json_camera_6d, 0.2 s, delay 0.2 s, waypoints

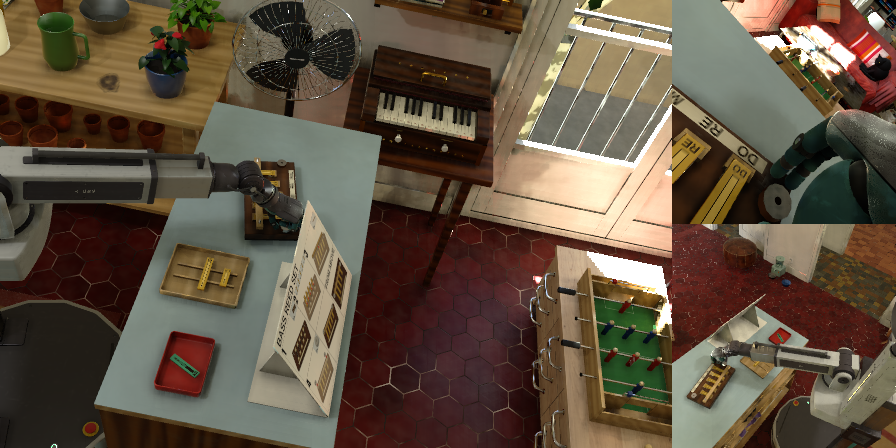R -136 4 2006, -14 64 75, 99 2 17, 37, tips 15 21 122, 24 73 123, 7 73 123, -9 32 78, -18 32 70. Base. Camera 1584, 14 -64 -75
{"arm": {"position": [-0.136, 0.004, 2.006], "rotation": [-0.094, -0.766, 0.636, 0.986, 0.018, 0.167], "gripper": 0.037, "thumb": [0.015, 0.021, 0.122], "index": [0.024, 0.073, 0.123], "middle": [0.007, 0.073, 0.123], "ring": [-0.009, 0.032, 0.078], "little": [-0.018, 0.032, 0.070]}, "base": [0.000, 0.000, 0.000]}

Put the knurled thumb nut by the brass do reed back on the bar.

{"arm": {"position": [-0.137, 0.005, 2.006], "rotation": [-0.094, -0.766, 0.636, 0.986, 0.018, 0.167], "gripper": 0.021, "thumb": [0.015, 0.031, 0.122], "index": [0.024, 0.064, 0.123], "middle": [0.007, 0.065, 0.123], "ring": [-0.009, 0.032, 0.078], "little": [-0.018, 0.032, 0.070]}, "base": [0.000, 0.000, 0.000]}
